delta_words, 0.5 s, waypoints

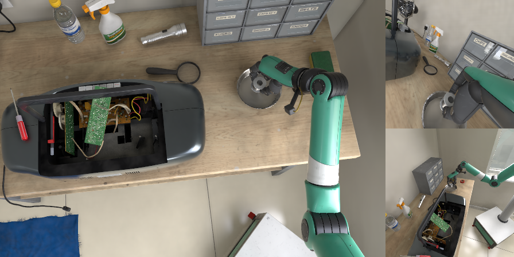R 209 1030 426, -17 98 5, -59 -14 79, 15, tips 23 32 153, 24 79 154, 9 55 79. Camera 1122, 0 97 26, 100 0 0

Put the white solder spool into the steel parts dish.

R right 4 down 7 away 4 tipnear 2 cw 1 tipright 2 close 15t501511498i501489497m500499501
